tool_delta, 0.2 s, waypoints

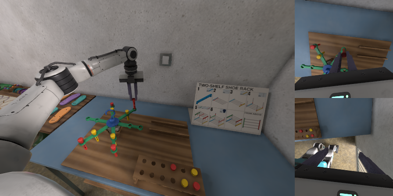R 393 232 -16, 0 100 0, 90 0 -44, 128. L -86 339 514, 0 100 0, 100 0 5, 20. Base. Camera 551, 0 55 84, 100 0 0

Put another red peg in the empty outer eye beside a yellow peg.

R500500500 L500499530500500500480 B500500500
